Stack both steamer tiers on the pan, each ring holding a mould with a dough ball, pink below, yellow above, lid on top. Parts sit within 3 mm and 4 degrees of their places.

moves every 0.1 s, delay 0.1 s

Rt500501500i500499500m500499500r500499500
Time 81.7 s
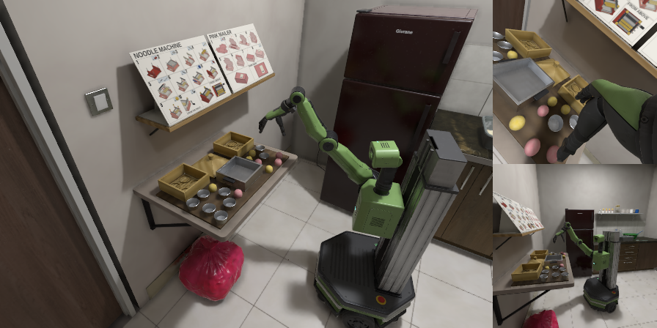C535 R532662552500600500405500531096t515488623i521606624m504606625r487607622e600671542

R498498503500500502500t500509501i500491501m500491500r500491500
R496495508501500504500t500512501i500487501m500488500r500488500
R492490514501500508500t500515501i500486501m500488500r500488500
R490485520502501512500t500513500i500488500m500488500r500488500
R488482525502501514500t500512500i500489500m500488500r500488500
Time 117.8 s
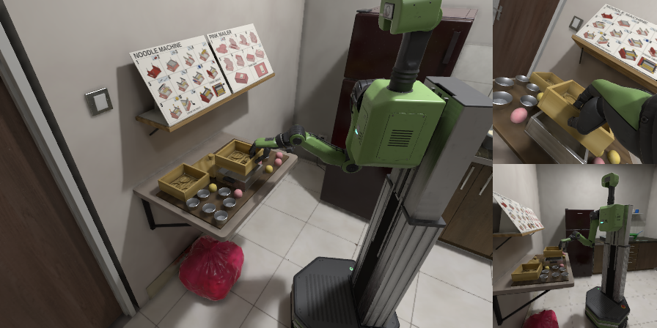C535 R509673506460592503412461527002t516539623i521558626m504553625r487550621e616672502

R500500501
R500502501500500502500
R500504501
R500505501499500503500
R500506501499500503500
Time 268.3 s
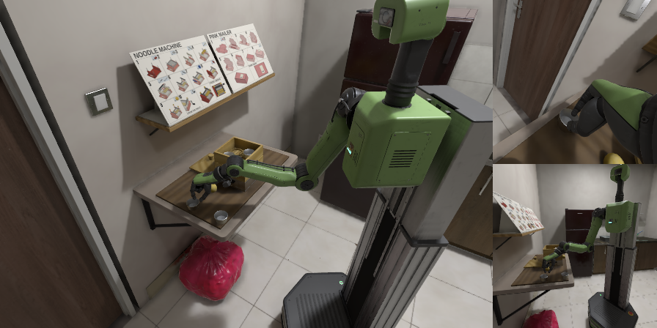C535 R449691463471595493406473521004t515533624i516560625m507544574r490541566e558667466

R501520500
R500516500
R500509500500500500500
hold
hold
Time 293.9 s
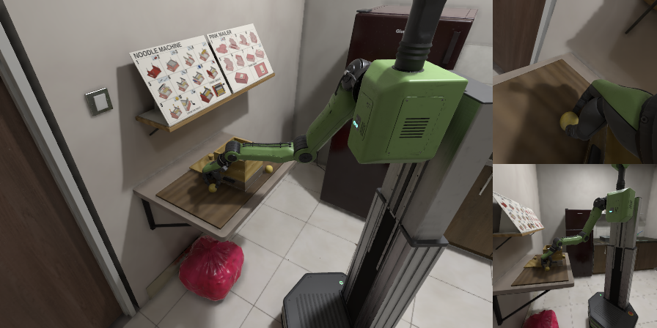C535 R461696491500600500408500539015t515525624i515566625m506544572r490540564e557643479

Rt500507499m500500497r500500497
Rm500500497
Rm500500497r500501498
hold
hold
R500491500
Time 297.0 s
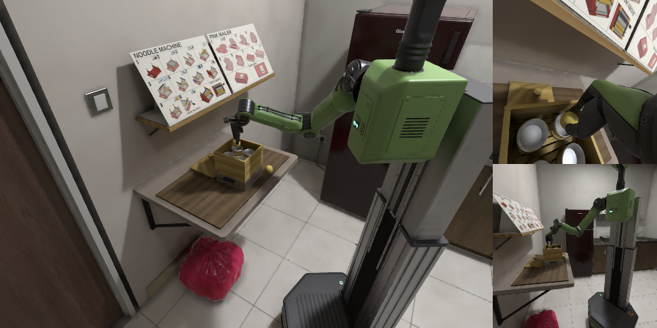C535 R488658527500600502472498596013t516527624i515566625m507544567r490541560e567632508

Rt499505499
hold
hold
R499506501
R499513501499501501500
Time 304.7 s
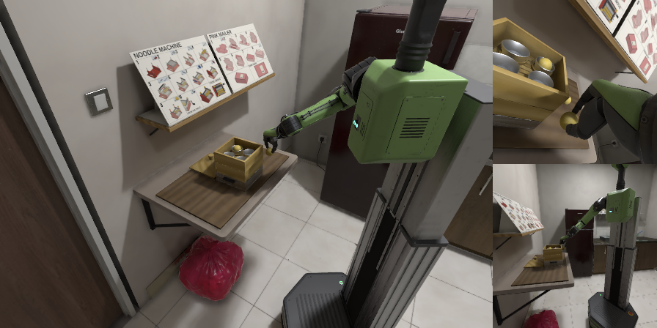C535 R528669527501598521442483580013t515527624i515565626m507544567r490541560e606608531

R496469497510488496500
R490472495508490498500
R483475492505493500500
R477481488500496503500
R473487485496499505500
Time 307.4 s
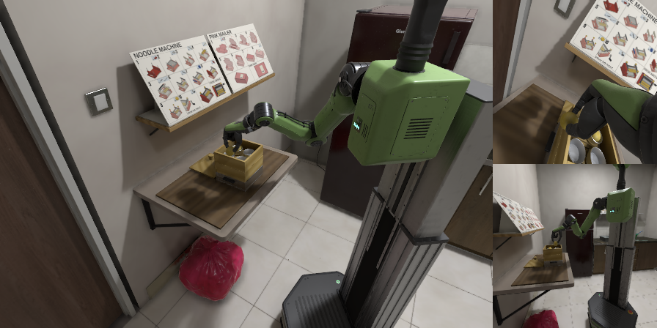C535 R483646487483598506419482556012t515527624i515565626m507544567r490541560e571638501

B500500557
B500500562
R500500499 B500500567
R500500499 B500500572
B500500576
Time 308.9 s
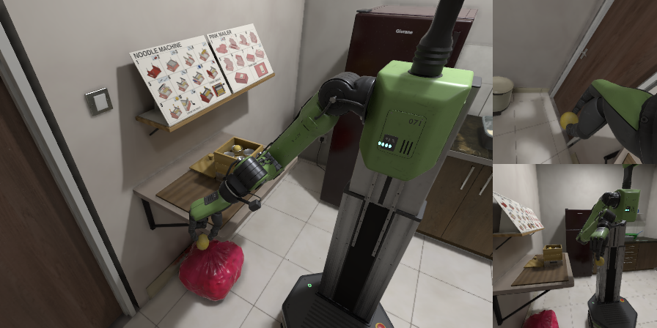C535 R472646369484598491404482477012t515527624i515565626m507544567r490541560e521638446

B500500562
B500500556
B500500550
B500500543
B500500535
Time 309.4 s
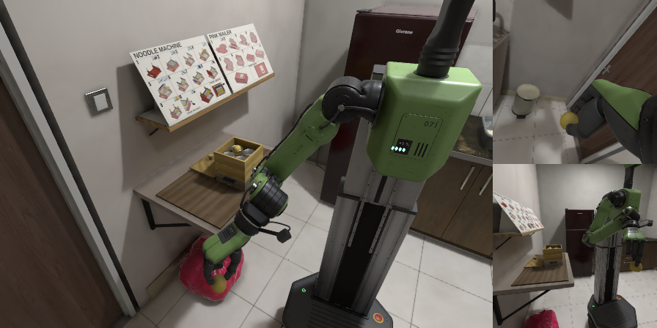C535 R485646341486598488412482457012t515527624i515565626m507544567r490541560e516638425

R500500501 B500500528
B500500520
B500500512
R500500501 B499500504
B494500500
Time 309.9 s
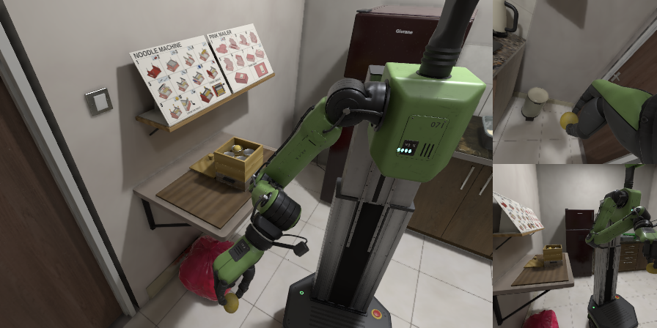C535 R491646331487598487415482450012t515527624i515565626m507544567r490541560e515638416

B486500499
B476500500
B467500500
B459500500
B453500500
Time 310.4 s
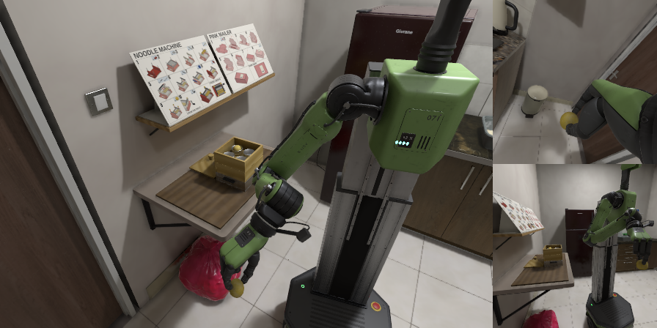C535 R495646343487598487415482450012t515527624i515565626m507544567r490541560e518637425

B447500501
B441500501
B436500501
B434500501
B432500501
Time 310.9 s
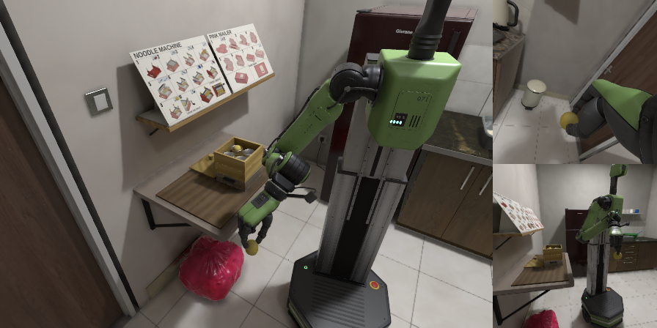C535 R505646372487598487415482450012t515527624i515565626m507544567r490541560e527637454

B431500501
B431500500
B433500500
B436500501
R500500499t502506499 B441500501
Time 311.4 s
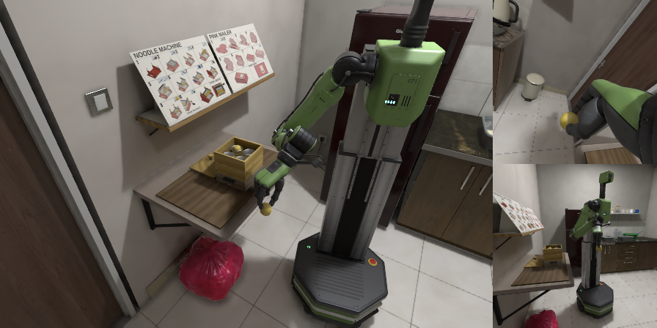C535 R516646408487598487416482450012t515527624i515565626m507544567r490541560e539637489

B446500501
B452500501
B459500500
B467500500
B476500500
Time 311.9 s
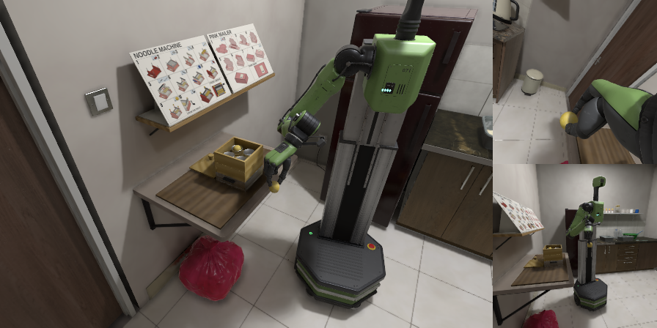C535 R524646433487598486416482449012t516527624i515565626m507544567r490541560e547637516

B484500500
hold
B499500495
B501500486
Rt500505499 B500500473
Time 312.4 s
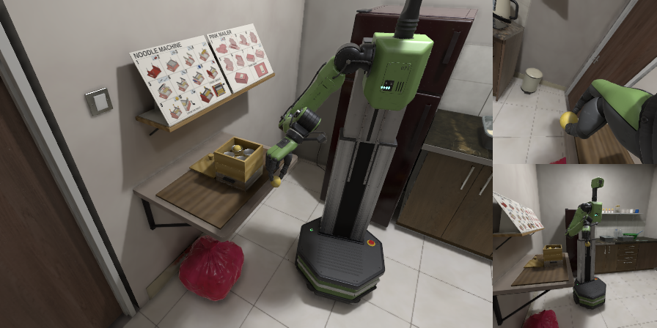C535 R525646439487598487415482450012t516527624i515565626m507544567r490541560e549637524

R500499502 B500500462
R500499503 B500500452
B500500444
B500500436
R500500500 B500500431
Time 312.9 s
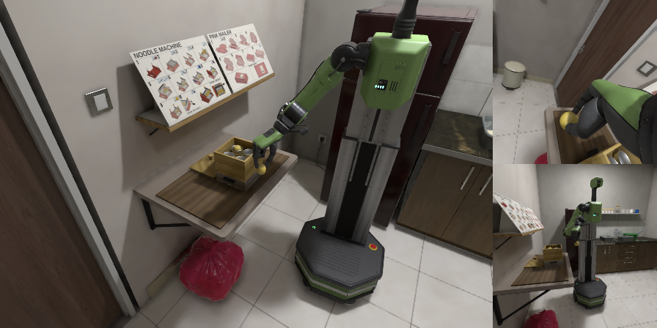C535 R512646461485598489408482465012t516527624i515565626m507544567r490541560e550637538

B500500426
B500500423
B500500421
Rt499505499 B500500422
B500500425
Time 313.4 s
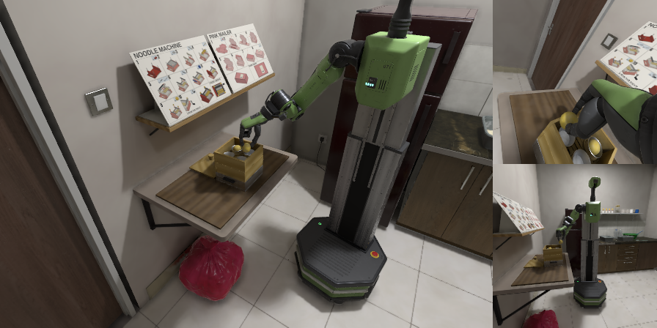C535 R500646501482598494402482493012t516527624i515565626m507544567r490541560e558637563

B500500429
B500500433
B500500440
B500500449
B500500459
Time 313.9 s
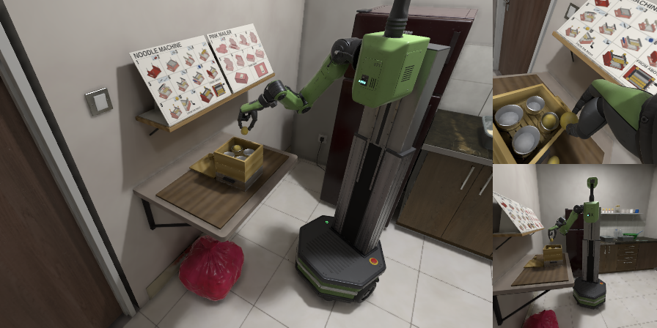C535 R499646537481598499403482518012t515527624i515565626m507544567r490541560e571637584

B500500469
R500500499 B500500479
B500500490
R499499499
hold
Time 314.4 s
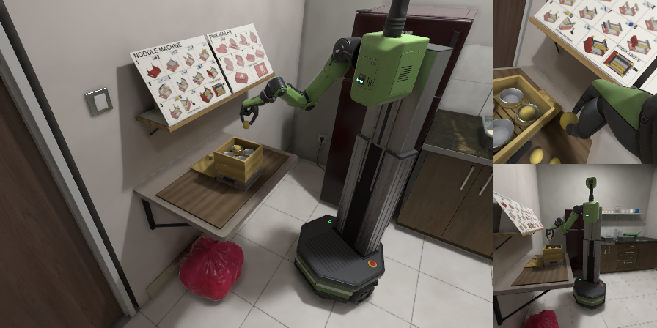C535 R500646550481598500405482526012t515527624i515565626m507544567r490541560e578637591

hold
hold
hold
R496501493500498499500
R491503485499496498500
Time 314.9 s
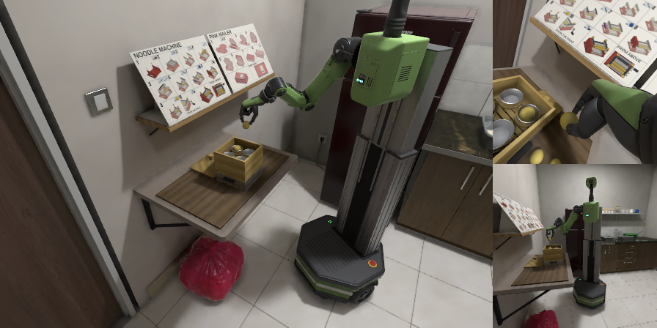C535 R500646549482598500405482526012t515527624i515565626m507544567r490541560e578637591

R486506475499494497500
R482508469499491496500
R479509464500489495500
R478509463501488495500
R478509462502486496500
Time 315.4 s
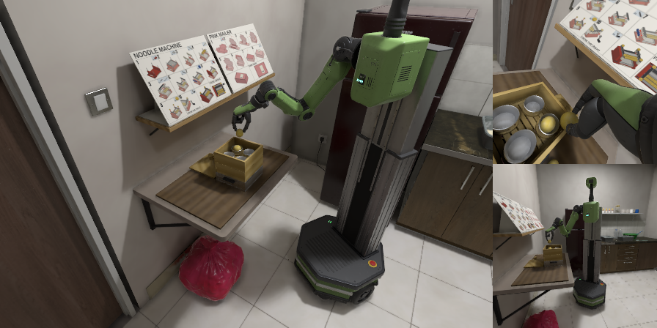C535 R491650533490599497401490511012t515527624i515565626m507544567r490541560e572642573

R478509462502486496500
R479511464503486496500
R482512468503487497500
R488513478502491498500
R493511488501495498500
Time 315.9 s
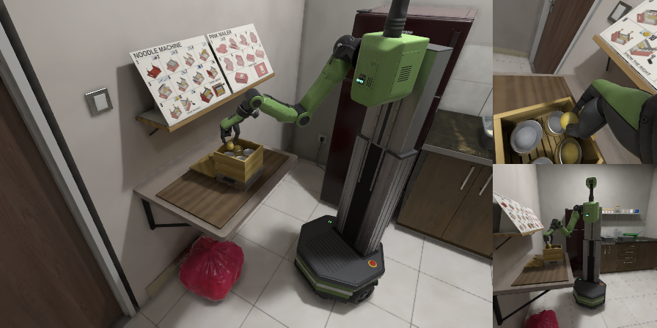C535 R480656515498600501401498485012t515527624i515565626m507544567r490541560e564640552

R497507495
hold
R501500500500500500500
hold
hold
hold
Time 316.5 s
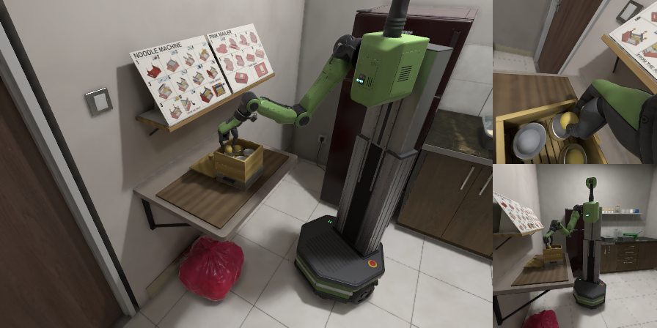C535 R479658513499600502402499483012t515527624i515565626m507544567r490541560e563639549

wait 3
R500500501
hold
R500500500
hold
R500501499
R500507499
R500513500
R500515500
R500514500499500500500t502505499
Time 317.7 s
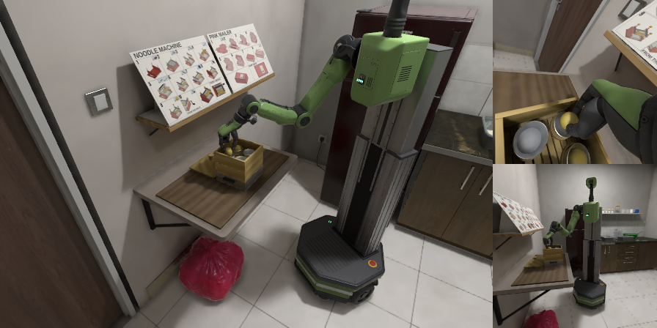C535 R479662513499600502402500482012t515527624i515565626m507544567r490541560e564640549

R500512500
R501509500
R501505500
R500502500
hold
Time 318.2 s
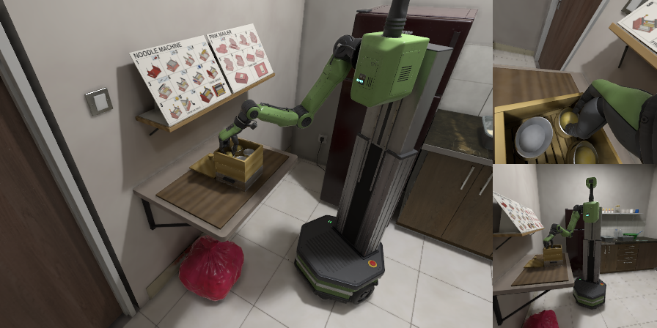C535 R479667513499600501402499483012t516527625i515565626m507544567r490541560e566641550

hold
Rt500506499
hold
hold
R500499500t500503499i501497499
Rt501500500i500499500
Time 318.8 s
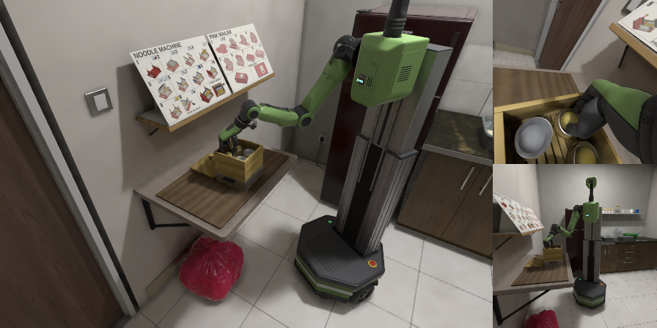C535 R479667513499600501402499483012t516527625i515565626m507544567r490541560e566641550

R500498500t501498500i500501500
R500497500t500497500i499503500
R500492500t500496500i500504500
R501487500500501500500t500494500i500508500m500500502r500500501
R504483504500502501500t499497500i500506500r500499503
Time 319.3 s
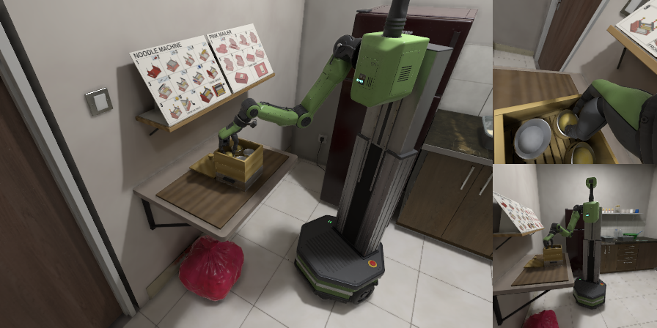C535 R479665513499600501401499483018t516523625i515569626m507544567r490541560e565640550

R508482510500503502500i500503500m499500505r500499504
R515485521499505504500m499500505r500499504
R521488531499507506500
R525490536499507507500m500500502r500500502
R527489539500507508500
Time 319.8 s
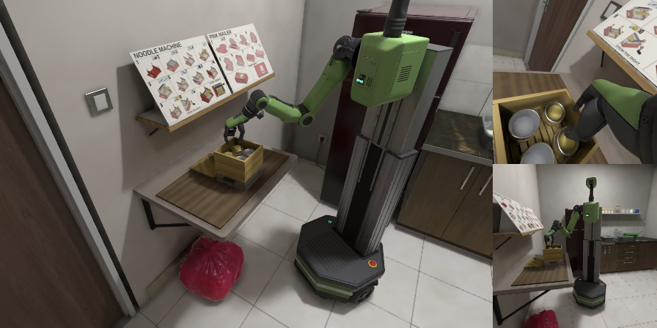C535 R486656523492600500401492492023t515521625i515573626m506544573r490540565e569643559

R529491541502506508500
R530496541503504507500
R526512537503504503500
R520530530502504498500
R511544518501504493500
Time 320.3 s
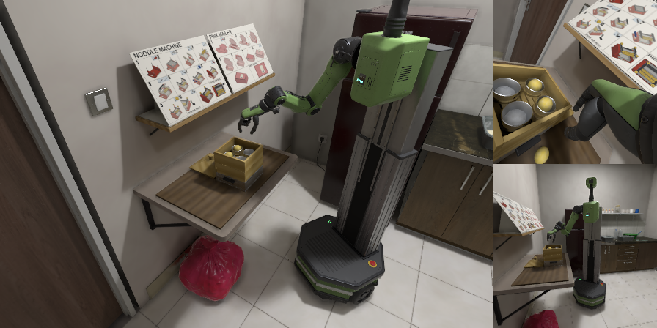C535 R501657545481598504402481501023t515521625i515573626m506543574r490540566e584641587

R503551507499504491500
R499552501497504491500
R499550500497504492500
R499539500498503494500
R500527500499502496500
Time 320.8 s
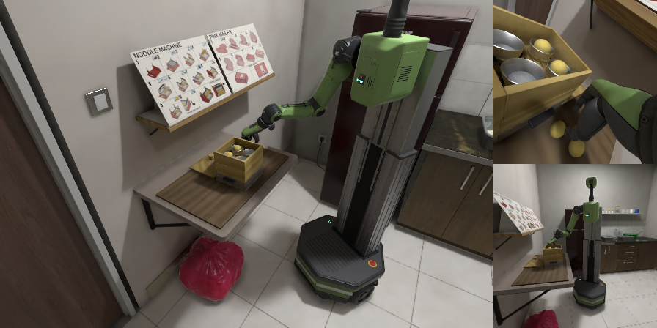C535 R503684548496600502400496508023t515521625i515573626m506543574r490540566e591644586

R500514500499501498500
hold
hold
hold
hold
R499507501t500498500i500501500
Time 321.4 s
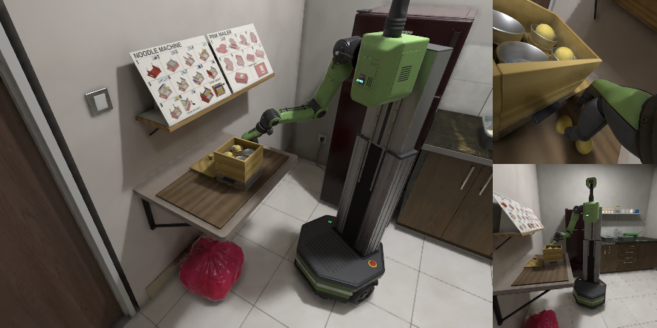C535 R503689548499600501400499510023t515521625i515573626m506543574r490540566e591645584

R498515501
R499517500499500499500
R500514500
R500508500
hold
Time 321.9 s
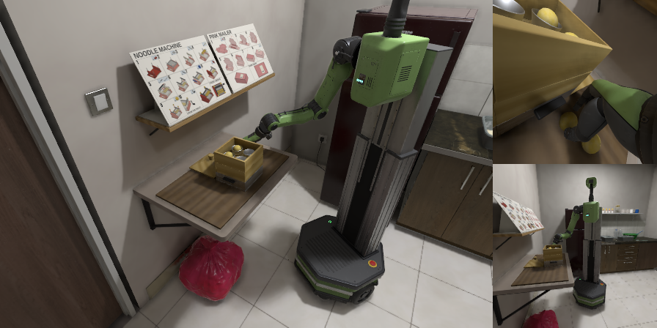C535 R502696548500600500400500510025t515519625i515574626m506544574r490540566e592646582

R500500500
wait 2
Rt500506500i500492500
hold
Rt500506499i500492499
Rt500505499i500492499
Rt500502499i500495499
Rt500504499i501494498m500500498r500500498
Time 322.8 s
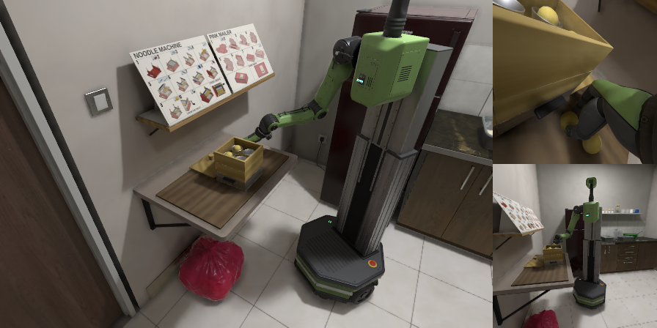C535 R502696548500600500400500510016t515524624i515567626m506544574r490540566e592646582

Rt500505499m500500497r500500497
Rt500506499i500495499m500500497
Rm500500497r500500497
hold
Ri501495499m500500498r500501498
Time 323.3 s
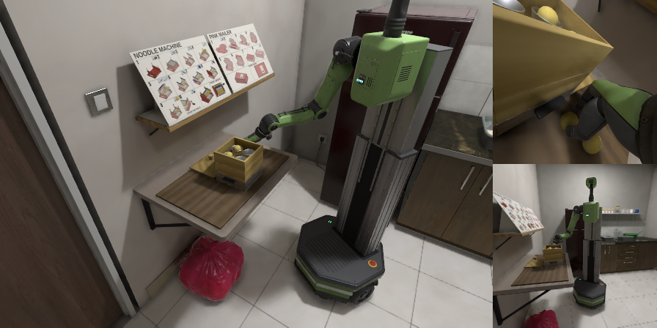C535 R502696548500600500400500510015t515525624i515565625m506544570r490540563e592646582

Rm500500498r500501498
hold
R500494500t501506499
R500485499501499501500
R501472499502498503500
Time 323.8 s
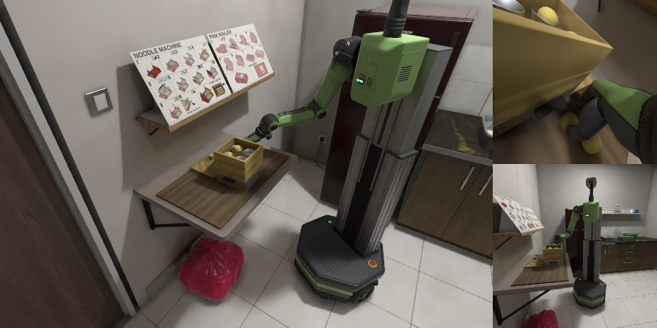C535 R502696548500600500400500510015t515525624i515565626m506544568r490541560e592645583

R502459500502497505500
R502450500502496507500
R502447499503496508500
R501446499503495509500
R501446498504495509500
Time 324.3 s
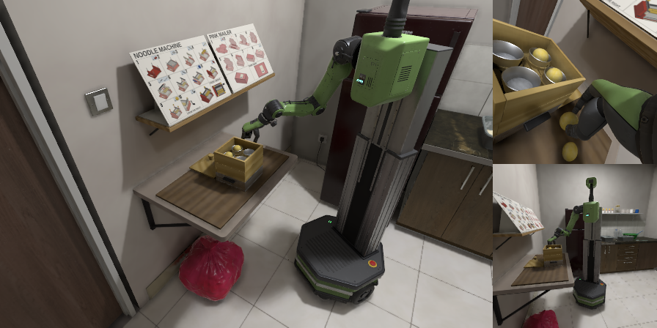C535 R503673548489599504401489504014t515526624i515565626m506544568r490541560e590642590

R500450491502495508500
R497455480500495506500
R494471467498495502500
R490491456496494496500
R489507450496493492500
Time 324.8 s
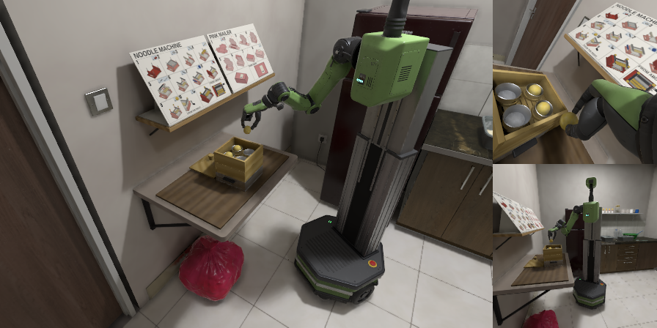C535 R501649540476597504403477494014t515526624i515565626m506544568r490541560e583642586

R489514448498491490500
R489517450500489489500
R490517451501488490500
R492514457501488492500
R494510468501490495500
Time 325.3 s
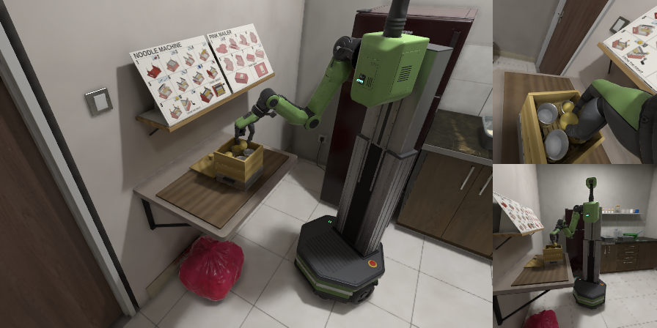C535 R496656513494600499403494477014t515526624i515565626m506544568r490541560e576646553

R497505481501494497500
R499502493
hold
R501500500
hold
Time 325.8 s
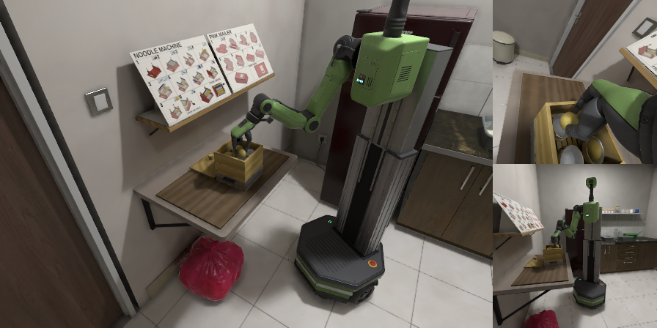C535 R494658504500600501405500467014t515526624i515565626m506544568r490541560e573644544

hold
hold
R500506501498502501500
R500511501497504501500
R500514501497504501500
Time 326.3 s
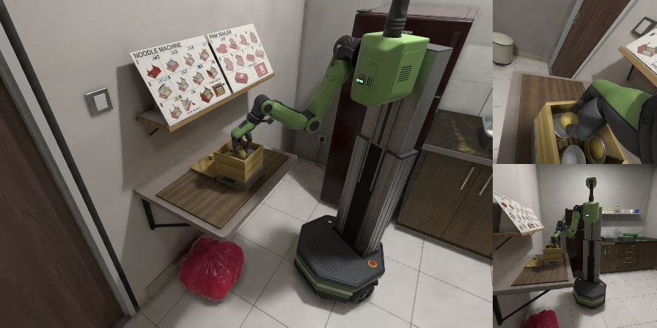C535 R494660504499600499405499469014t515526624i515565626m506544568r490541560e574644545

R499514500497503501500
R500514500
R500511500
R500506500
hold
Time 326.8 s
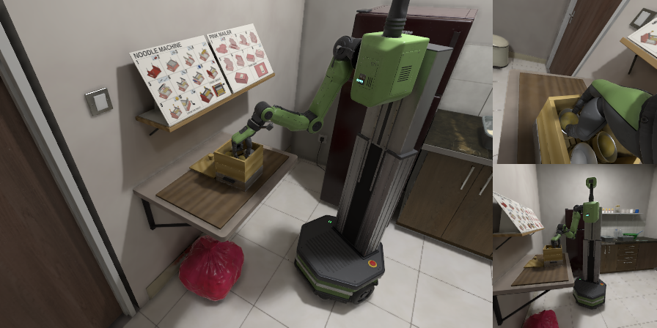C535 R494667504498600495404497473014t515526624i515565626m506544568r490541560e577646547

hold
hold
hold
Rt500502500i500497500
R500499500t500501500i500500501
Rt500498500i500502500
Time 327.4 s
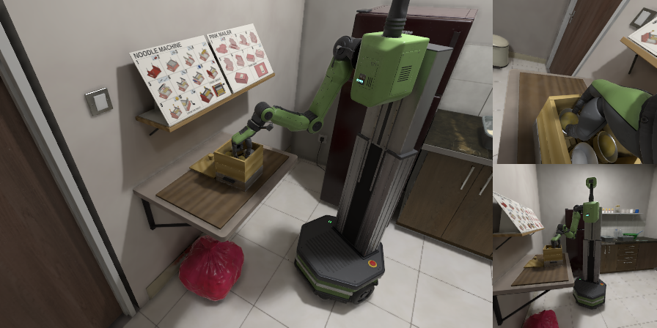C535 R494667504498600495404497473014t515526624i515565626m506544568r490541560e578646547

R500497499t500497500i500503499
R500492500t500496500i500504499
R500485500t500496500i500506500m500500502r500500502
R501477500500500501500t500498500m500499503r500499504
R502472503499501502500m500500505r500499504
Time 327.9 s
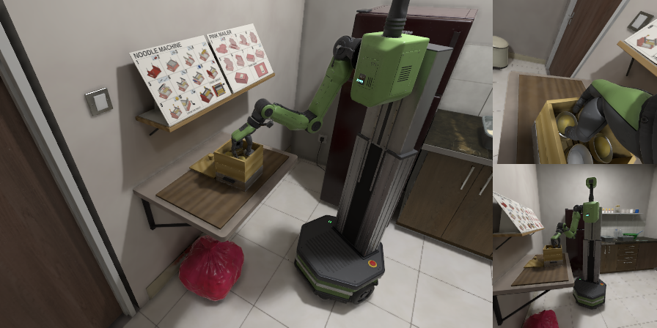C535 R494662504498600495404497473021t515521624i515571626m506544569r490541561e576646546

R505473519499506504500m500500504r500499503
R509479536498511505500r500500502
R512491548499514505500m500500502r500500502
R512502553500514504500
R512508553502514503500
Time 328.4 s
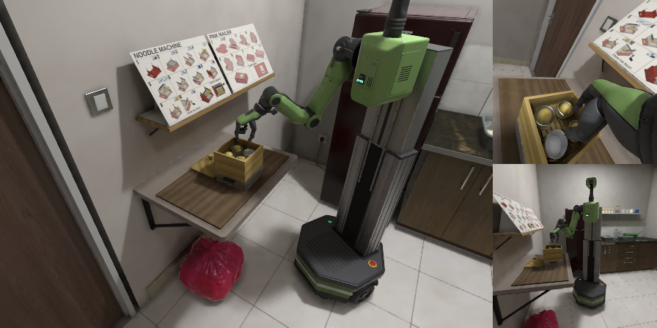C535 R498652520489599494401488490022t515521624i515573626m506543574r490540566e577646559

R512509552503512503500
R512509552505511503500
R512509552505510502500
R511514550506509501500
R510522546505508499500
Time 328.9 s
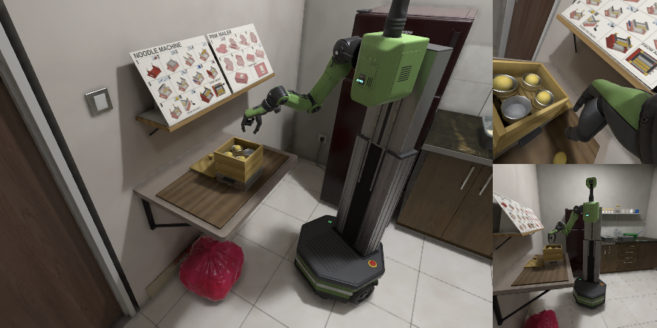C535 R504657549484599504402483510022t515521624i515573626m506543574r490540566e586640591

R507534536502508496500
R504544525499508494500
R501549514497507493500
R500549506496507493500
R499539501496505495500
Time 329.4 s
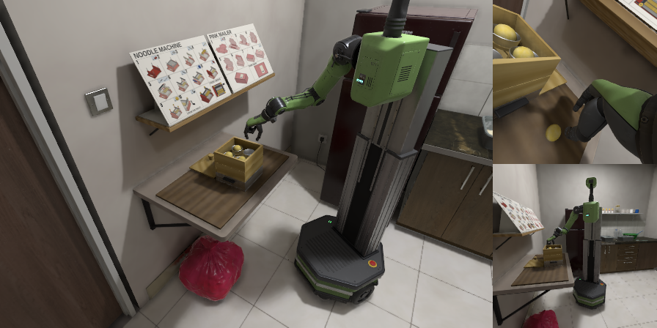C535 R507679564494600506403493524022t515521624i515573626m506543574r490540566e593635603

R500527500497503497500
R500513500499502498500
R500504500
R500500500500500500500
hold
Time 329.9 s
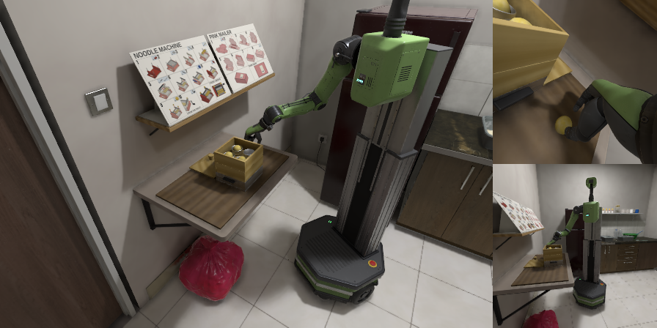C535 R507689564499600502404498528022t515521624i515573626m506543574r490540566e594639597

hold
hold
R500507500499500500500t500498500i500502499
R499515500499500499500
R499517500499499499500i500502500
R499514500
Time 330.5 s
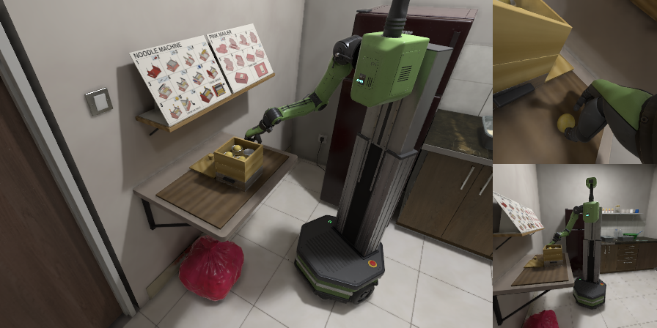C535 R507694564500600501404499528025t515519624i515574625m506543574r490540566e595640596

R500508500499500500500
hold
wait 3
Rt500505500i500495500
hold
Ri500495500
